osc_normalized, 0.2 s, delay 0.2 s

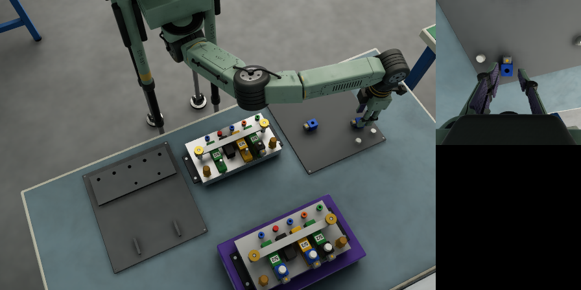R 676 410 55, 0 0 -100, -96 29 0, 39. Base. Camera 1079 -246 1149, -41 17 -90, 41 91 -2

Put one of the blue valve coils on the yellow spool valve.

[0.013, -0.003, -0.068, 0.000, 0.000, -0.021, 0.36, 0.000, 0.000, 0.000]
